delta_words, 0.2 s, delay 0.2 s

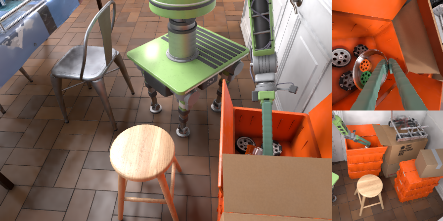R 312 707 445, -3 65 -76, -31 -73 -61, 4. Camera 1318, -4 72 69, 100 5 0

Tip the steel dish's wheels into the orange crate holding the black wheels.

R right 9 down 21 away 13 tipnear 9 ccw 7 tipleft 8 close 4
